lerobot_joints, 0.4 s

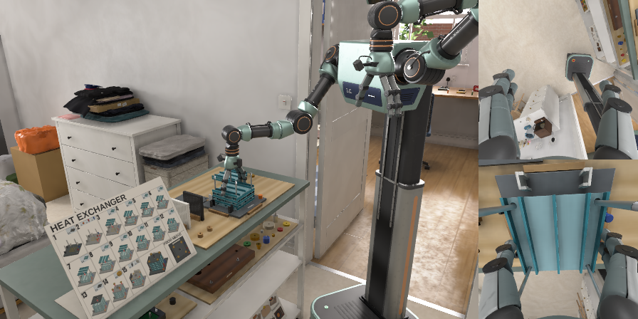R joints 31 -1 61 0 -92 146, 581 -231 95, 0 0 -100, -83 -56 0, 126, tips 0 -75 145, 12 70 147, -12 70 147. L joints 9 132 122 -49 77 -66, 365 370 535, 0 0 -100, 0 -100 0, 126, tips 0 75 145, 12 -74 147, -12 -74 147. Torso joints 917. Base. Camera 1075 1209 759, -32 -89 -33, -94 35 -3
{"right_j1.pos": 31.2, "right_j2.pos": -0.6, "right_j3.pos": 61.2, "right_j4.pos": -0.3, "right_j5.pos": -92.3, "right_j6.pos": 146.2, "right_grip.pos": 100, "right_thumb_x.pos": 0.0, "right_thumb_y.pos": -74.8, "right_thumb_z.pos": 145.2, "right_index_x.pos": 11.5, "right_index_y.pos": 69.9, "right_index_z.pos": 147.1, "right_middle_x.pos": -11.5, "right_middle_y.pos": 69.5, "right_middle_z.pos": 146.6, "left_j1.pos": 8.7, "left_j2.pos": 132.0, "left_j3.pos": 122.3, "left_j4.pos": -49.0, "left_j5.pos": 76.9, "left_j6.pos": -65.9, "left_grip.pos": 100, "left_thumb_x.pos": 0.0, "left_thumb_y.pos": 75.1, "left_thumb_z.pos": 145.4, "left_index_x.pos": 11.5, "left_index_y.pos": -74.1, "left_index_z.pos": 146.5, "left_middle_x.pos": -11.5, "left_middle_y.pos": -74.1, "left_middle_z.pos": 146.5, "t1.pos": 916.8, "forward.pos": 0.0, "left.pos": 0.0, "turn_left.pos": 0.0}

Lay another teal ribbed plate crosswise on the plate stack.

{"right_j1.pos": 31.1, "right_j2.pos": -0.6, "right_j3.pos": 61.2, "right_j4.pos": -0.4, "right_j5.pos": -92.0, "right_j6.pos": 146.2, "right_grip.pos": 100, "right_thumb_x.pos": 0.0, "right_thumb_y.pos": -77.1, "right_thumb_z.pos": 144.2, "right_index_x.pos": 11.5, "right_index_y.pos": 72.5, "right_index_z.pos": 146.8, "right_middle_x.pos": -11.5, "right_middle_y.pos": 72.2, "right_middle_z.pos": 146.5, "left_j1.pos": 8.7, "left_j2.pos": 132.0, "left_j3.pos": 122.3, "left_j4.pos": -48.9, "left_j5.pos": 76.9, "left_j6.pos": -65.9, "left_grip.pos": 100, "left_thumb_x.pos": 0.0, "left_thumb_y.pos": 75.2, "left_thumb_z.pos": 145.4, "left_index_x.pos": 11.5, "left_index_y.pos": -74.1, "left_index_z.pos": 146.5, "left_middle_x.pos": -11.5, "left_middle_y.pos": -74.1, "left_middle_z.pos": 146.5, "t1.pos": 916.8, "forward.pos": 0.1, "left.pos": -0.1, "turn_left.pos": 0.0}
